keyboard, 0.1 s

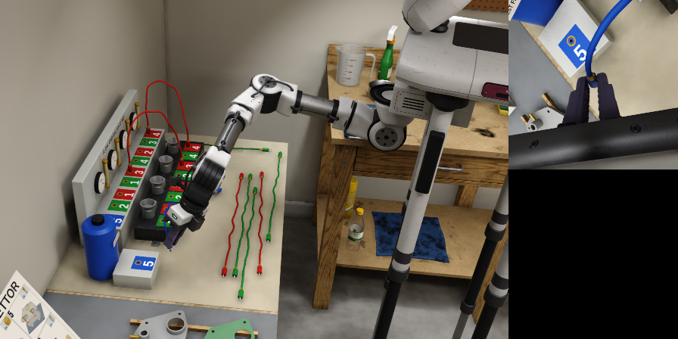R -162 969 1122, -42 91 -5, 52 28 80, 12. Base. Camera 1087, 3 55 84, 100 -5 0

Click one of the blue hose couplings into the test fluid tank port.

> a7 r2 s1 i2 q3 j2 x12
